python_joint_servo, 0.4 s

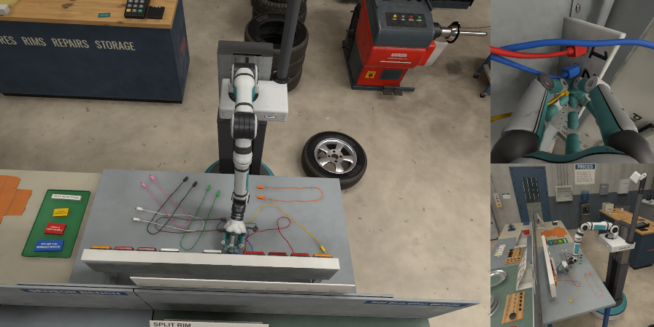R joints -1 72 99 11 -49 34, 723 -21 904, 84 -13 -53, 33 -65 68, 5, tips 0 -16 146, 6 -7 141, 5 3 141, -3 7 142, -14 4 143. Torso joints 895. Base. Camera 1206 4 2393, -55 1 -84, -3 100 4
arm.servo_j([-0.024, 1.260, 1.723, 0.199, -0.858, 0.598])
arm.gripper.move(0.005)
arm.move_thumb(0.000, -0.016, 0.146)
arm.move_index(0.006, -0.007, 0.141)
arm.move_middle(0.005, 0.003, 0.141)
arm.move_ring(-0.003, 0.007, 0.142)
arm.move_little(-0.014, 0.004, 0.143)
torso.move(0.895)
base.move(0.000, 0.000, 0.000)

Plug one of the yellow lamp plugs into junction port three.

arm.servo_j([-0.026, 1.249, 1.733, 0.204, -0.854, 0.595])
arm.gripper.move(0.042)
arm.move_thumb(0.000, -0.031, 0.147)
arm.move_index(0.027, -0.010, 0.146)
arm.move_middle(0.016, 0.023, 0.147)
arm.move_ring(-0.016, 0.022, 0.147)
arm.move_little(-0.030, -0.009, 0.146)
